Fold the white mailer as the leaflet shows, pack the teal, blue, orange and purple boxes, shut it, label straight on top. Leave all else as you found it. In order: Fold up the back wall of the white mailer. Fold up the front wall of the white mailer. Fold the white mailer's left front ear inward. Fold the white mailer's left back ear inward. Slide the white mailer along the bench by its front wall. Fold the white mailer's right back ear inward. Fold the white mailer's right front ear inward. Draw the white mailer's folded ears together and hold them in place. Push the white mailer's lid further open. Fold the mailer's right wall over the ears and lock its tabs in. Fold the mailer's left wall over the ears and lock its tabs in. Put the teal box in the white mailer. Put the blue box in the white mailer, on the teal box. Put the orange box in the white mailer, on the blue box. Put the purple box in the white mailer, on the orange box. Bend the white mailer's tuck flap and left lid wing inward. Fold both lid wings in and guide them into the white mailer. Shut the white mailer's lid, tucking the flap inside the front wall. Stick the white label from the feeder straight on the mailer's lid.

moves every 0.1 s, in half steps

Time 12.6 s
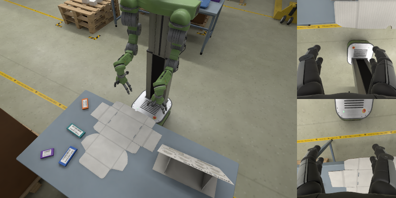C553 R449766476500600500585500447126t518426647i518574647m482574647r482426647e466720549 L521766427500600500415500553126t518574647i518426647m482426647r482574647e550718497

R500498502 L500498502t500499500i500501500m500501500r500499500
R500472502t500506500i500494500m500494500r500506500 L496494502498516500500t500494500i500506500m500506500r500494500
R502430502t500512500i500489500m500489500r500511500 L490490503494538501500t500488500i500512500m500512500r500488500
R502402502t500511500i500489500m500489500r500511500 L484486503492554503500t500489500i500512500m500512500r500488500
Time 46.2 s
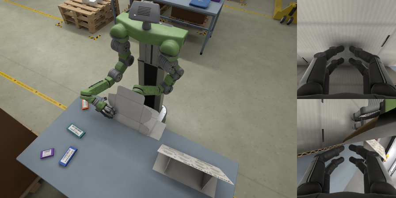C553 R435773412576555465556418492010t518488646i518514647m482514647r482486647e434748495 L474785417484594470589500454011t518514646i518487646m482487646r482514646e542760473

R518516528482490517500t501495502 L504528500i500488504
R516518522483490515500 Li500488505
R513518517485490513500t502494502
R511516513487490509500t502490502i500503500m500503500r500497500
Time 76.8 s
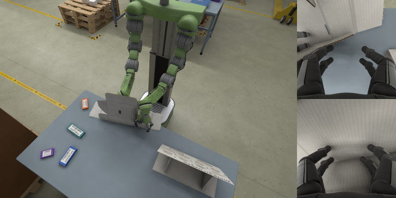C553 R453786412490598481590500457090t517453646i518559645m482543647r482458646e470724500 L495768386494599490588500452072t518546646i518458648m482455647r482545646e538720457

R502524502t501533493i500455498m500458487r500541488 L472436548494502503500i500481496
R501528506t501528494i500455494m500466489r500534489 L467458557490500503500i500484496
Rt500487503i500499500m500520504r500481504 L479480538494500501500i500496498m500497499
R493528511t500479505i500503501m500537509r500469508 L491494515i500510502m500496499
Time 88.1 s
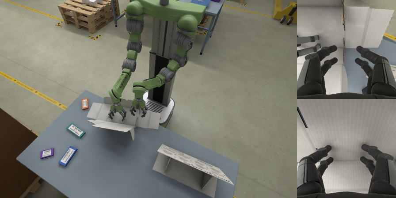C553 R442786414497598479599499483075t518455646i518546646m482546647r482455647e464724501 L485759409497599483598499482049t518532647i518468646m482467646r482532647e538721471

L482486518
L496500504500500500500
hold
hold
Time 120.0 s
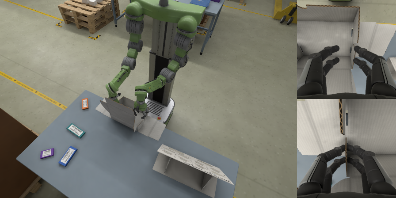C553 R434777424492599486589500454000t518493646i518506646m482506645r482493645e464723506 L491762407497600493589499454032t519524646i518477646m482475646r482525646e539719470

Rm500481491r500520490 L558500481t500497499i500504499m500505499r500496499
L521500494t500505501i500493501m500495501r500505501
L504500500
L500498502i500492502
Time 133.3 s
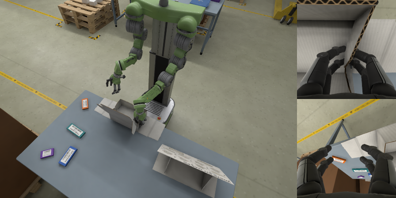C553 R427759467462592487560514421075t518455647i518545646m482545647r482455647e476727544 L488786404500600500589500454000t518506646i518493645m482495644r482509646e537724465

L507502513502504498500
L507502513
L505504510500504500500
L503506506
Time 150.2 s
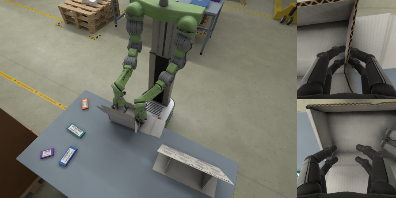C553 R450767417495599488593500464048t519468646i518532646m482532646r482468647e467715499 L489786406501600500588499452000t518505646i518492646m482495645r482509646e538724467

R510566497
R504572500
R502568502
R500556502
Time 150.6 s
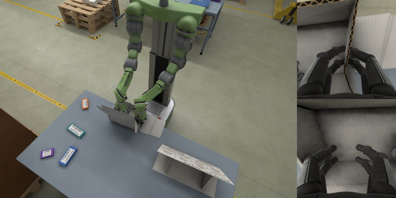C553 R451782417495599488593500464048t519468646i518532646m482532646r482468647e468721500 L489786406501600500588499452000t518505646i518492646m482495645r482509646e538724467

R500540502
R500520502
R500506502
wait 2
R502502502
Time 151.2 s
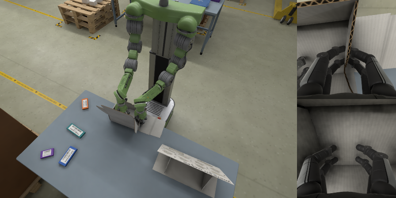C553 R450786417495599487593500464048t519468646i518532646m482532646r482468647e468722501 L489786406501600500588499452000t518505646i518492646m482495645r482509646e538724467

R502508502
R500512502 Li500519491
R500518502i500501501
R500522502
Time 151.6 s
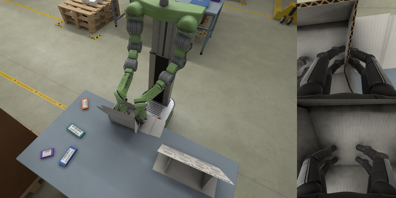C553 R451786416495599487593500464048t519468646i518532645m482532646r482468647e468722500 L489786407500600500588499452000t518505646i518492646m482495645r482509646e538724466

R500524504i500501502
R500526504t499500501
hold
hold
Ri500502503 L498500500500500500500
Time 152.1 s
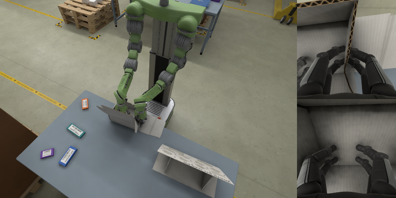C553 R451786416495599488593500464048t519468646i518531645m482532646r482468647e468722499 L489786407500600500588499452000t518505646i518492646m482495645r482509646e537724466

Rt499500502
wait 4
Ri500503503
hold
Lt501488494i500518492m500520489r500477488
R500530504t498500500 L500502500t500495498i500508497m500509496r500489496
Ri500504502 Lt500501500i500499500m500500501r500500501
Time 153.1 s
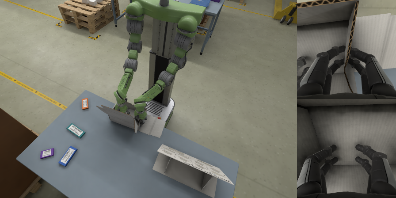C553 R451786416495599488593500464047t519468647i518531647m482532646r482468647e468722499 L489786407500600499588499452000t518505646i518492646m482495645r482509647e537724466

L502502502502502500500m500499500r500501500
Ri500505502 Lt500501500i500498500m500498500r500501500
Lt500502500i500498500m500498499r500501499
Ri500505502 L498502498t500504500i500497500m500496500r500503499
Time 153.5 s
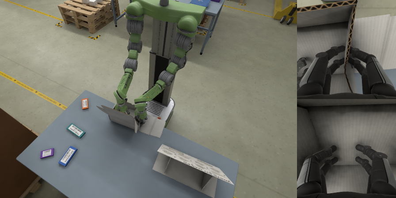C553 R451786416496599488593500464047t517468647i518531646m482532646r482468647e468722499 L490786407500600500587500451003t517508646i518489647m482492646r482512647e538724466

Rt500499500 Lt501511500i500491500m500489500r500510499
Ri500506502 Lt501514500i500489500m500486501r500513499
Rt501500500 Lr500510500
Ri500506503
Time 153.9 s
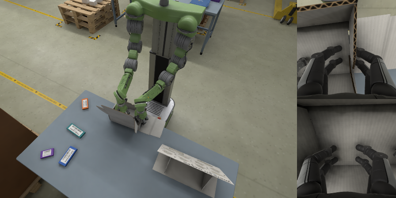C553 R451786416496599488593499464047t518468646i518531646m482532646r482468647e468722499 L490786407500600500587500451026t518521646i518479647m482480646r482522646e538724466

Lr500501500
Ri500506503
Rt501499501 Lm500499500r500499500
hold
Ri500507503 L500498498498498500500
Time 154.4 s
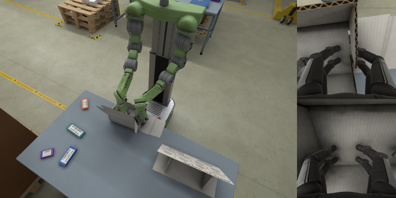C553 R451786416496599487594499465047t518468646i518531646m482532646r482468647e468722499 L490786407500600500587500451029t518523646i518477647m482477646r482524646e538724466

L500492498498496500500
Rt500499501 L504482498498492502500
L508470497496488504500t500502500i500498500m500498500r500501500
Ri500507503 L510454499494486503500t500507500i500493500m500493500r500507500
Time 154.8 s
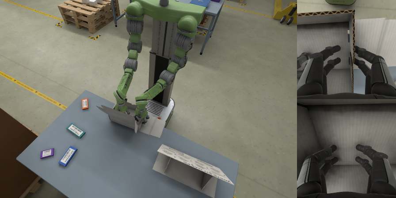C553 R450786416496599487593500465047t519468646i518532646m482532646r482468647e468722499 L491781407498600497591500458031t518524646i518477647m482476646r482523646e539724468

L512440499492486503500t500513500i500487500m500488500r500513500
L520432504490488503500t500516500i500483500m500484500r500517500
Rt500499501 L531434511490488501500t500516500i500483500m500483500r500517500
Ri500508503 L547446518488484499500
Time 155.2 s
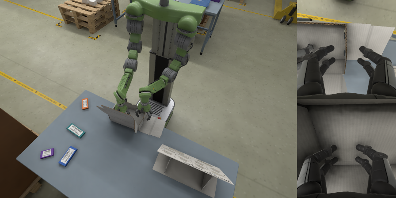C553 R450786416496599487593500464047t519468646i518532646m482532646r482468647e468722499 L497766408497599488594499467067t518542646i518459647m482459647r482541647e544723473

L560462527484480495500
L571478532483476492500
Rt500498501 L579488535481472492500
L581494535481470492500
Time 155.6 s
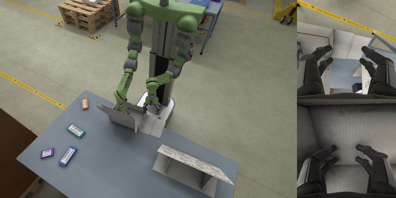C553 R450786416496599487593500464047t518469647i518532646m482532646r482468647e468722499 L510761414503597476598493483074t518545646i518455647m482455647r482545646e554725486

L581498537479470492500
Ri500508503 L577512535479472492500
L573530533480474494500
Ri500509503 L568550528480478494500
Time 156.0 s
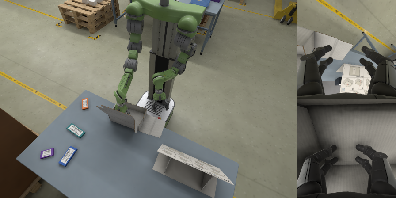C553 R451786416496599487593500464047t518468647i518531646m482532646r482468647e468722499 L530764423514591461599488508074t518545646i518455647m482455647r482545646e567728502

L560570525478480494500
Rt500498501 L554584523478482496500
L551590519480484498500
L539594514484488497500
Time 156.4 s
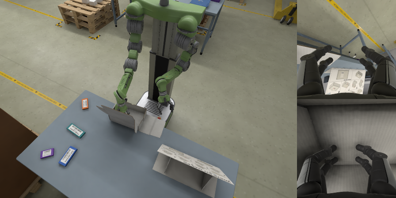C553 R451786416496599487593500464047t518468647i518531647m482532646r482468647e468722499 L541780427521585451597488521074t518545646i518455647m482455647r482545646e578731515

L526594506488492497500
Ri500510503 L512568501492496499500
L502530498
hold
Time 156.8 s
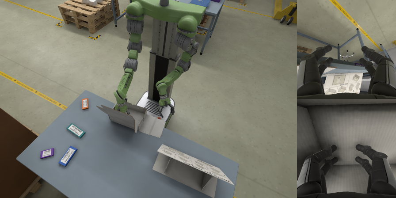C553 R451786416496599487593500464047t518468647i518531647m482532646r482468647e468722499 L545793428524581447596489526074t518545646i518455647m482455647r482545646e581733517

L498502498
Rt500497501
Ri500511503
hold
L497504494
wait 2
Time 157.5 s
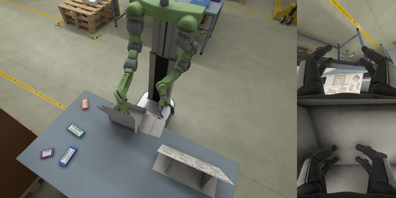C553 R451786416496599487593500464047t518468647i518531647m482532646r482468647e468722499 L545794427524581447596489526074t518545646i518455647m482455647r482545646e580733517

hold
Rt500497500i500512502 L493528485
L488548473
L487536465
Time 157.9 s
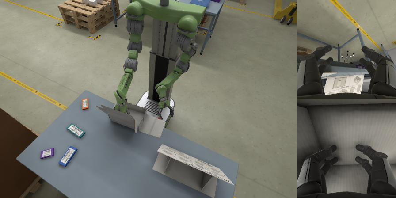C553 R451786416496599487593499464048t518468646i518531646m482532646r482468647e468722499 L544799425524581447596489526074t518545646i518455647m482455647r482545646e578735515

L485510461
R501530506 L489486465
Ri500512503 L492466473502502500500
L495446486502504500500
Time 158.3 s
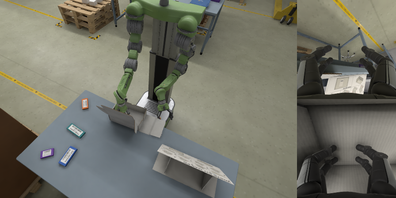C553 R450786416496599487593499464048t519468646i518532646m482532646r482468647e468722499 L542797418523581447596489525074t518545646i518455647m482455647r482545646e573736511

Rt500497501 L495434493504504500500
L488430495506508501500
R501532508t500497502 L482428496508512501500e493494493
Ri500513503 L476428494510516503500e487496487
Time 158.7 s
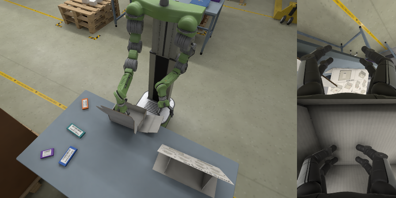C553 R450786416496599487593499464048t519468646i518532646m482532646r482468647e468722499 L540782417520584449598488518074t518545646i518455647m482456647r482545646e573734511

Rt500496502 L471432487512520503500m500498500
L464434479514524503500
L456436472516526503500t500497500i500502500m500502500r500497500
L455446468518528506500t500491500i500508500m500508500r500491500
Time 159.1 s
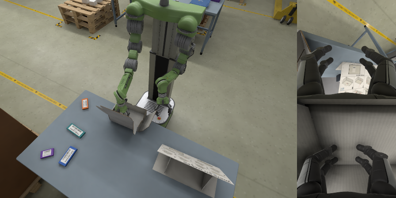C553 R450786416495599487593499463048t519469647i518533647m482532646r482468647e468722499 L533768414509588454599489499074t518545646i518455647m482456647r482545646e568732505

Rt499495501 L457460468517528508500t500488500i500512500m500512500r500488500
L458478470519528510500t500488500i500512500m500511500r500488500
Rt499494501i500511503 L460490474519528512500t500497500i500504500m500504500r500496500
L460498476519528514500t500492499i500512498m500512498r500488498
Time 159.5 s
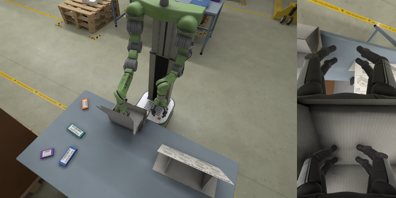C553 R450786416495599487593499463048t519469647i518533647m482532646r482468647e468722499 L523763409494594466597498476050t518532646i518467647m482468647r482533647e561730493

L462504477521526516500t500486497i500520495m500520495r500479495
Rt499494501i500511502 L462510479522522518500t500482496i500524493m500524493r500475493
L464514481522518520500t500504501i500494501m500493501r500506501
L465518485524512520500i500484504r500514504
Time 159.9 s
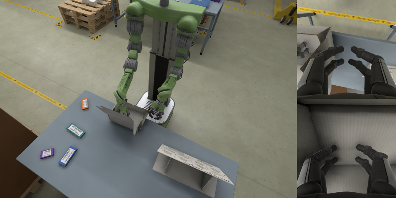C553 R450786416496599487593499463048t518468647i518533647m482532646r482468647e468722499 L515765405477596484591515461017t518519644i518486642m482486642r482514642e557727482

L467520489526508520500i500478505
R501532510 L478512494517504514500i500485503
Li500490501
Rt499494501i500510503
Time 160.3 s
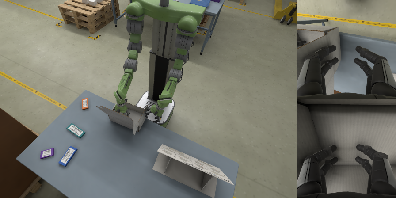C553 R450786416496599487593499463049t518468646i518533646m482532646r482468647e468722499 L510767403467594497587529460050t518530646i518464648m482470646r482530647e556725476

L498500500i500497499r500501500
Li500500499
Li500501499
L484494497506502505500i500502500
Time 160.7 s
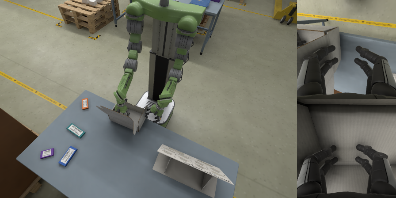C553 R451786416496599487593499463049t518468646i518532647m482532646r482468647e468722499 L510767403467594497587529460051t518530646i518464647m482469646r482530647e556725476

Rt500495501 L464486493513504511500i500503500
L452482494513504509500i500503500
L450484500510504505500i500502500
L449494506506502501500i500501500
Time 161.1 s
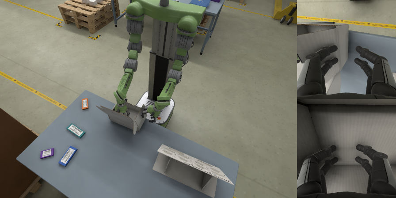C553 R451786415496599487593499463049t518467646i518532647m482532646r482468647e468722499 L502764403462592506584537460044t518530646i518470646m482469646r482530647e553721469

L451506510502500496500
Rt500496501 L455520510497498492500i500495501m500499501
Ri500511502 L461532511493498487500t500501500i500491502m500497501r500501500
L471540507492498479500t500502500i500487503m500497501r500502500
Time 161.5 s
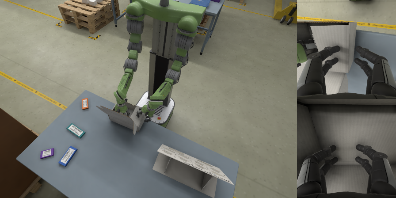C553 R451786415496599487593499463049t518467646i518532647m482532646r482468647e468722499 L493767405467594505586532460040t518531646i518475645m482470647r482530647e548721468

L482542504488498473500i500487503m500498500
Rt500496501 L490538501487496469500t500501500i500491502r500501500
L496536500487496469500t500499500i500496500m500502500r500499500
L498536496488498473500t500495500i500500499m500501500r500495500
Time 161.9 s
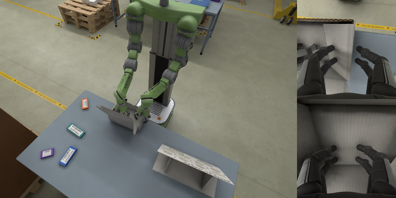C553 R450786416496599487593499464049t518468646i518533646m482532646r482468647e468722499 L491774405487599497591510460054t518532646i518462648m482467647r482532647e543722469

L500540496494498479500m500501500
Ri500509503 L501540494499498486500t500495500m500500501r500495500
L499536494503500492500t500495500m500501500r500495500
Ri500508503 L498524496504500498500t500495500m500501500r500495500
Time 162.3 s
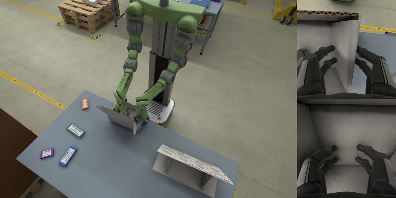C553 R450786416496599487593499464049t518468646i518533646m482532646r482468647e468722499 L491782404499600495592499461047t518526646i518463647m482466647r482526647e539723467

Rt500496502 L500514496t500495500m500501500r500495500
Lt500495500r500495500
Lt500495500r500495500
Lt500495500m500501500r500495500
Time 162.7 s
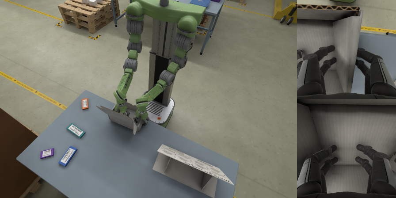C553 R450786416496599487593499464049t518468647i518533647m482532646r482468647e468722499 L491784404498600496592500461042t518520646i518463647m482465647r482521647e539723467

Ri500507502 L500500498t500495500r500495500
L502498498t500501500r500495500
Lt500501500m500501500r500495500
L500498498t500491497i500514498m500515497r500488496
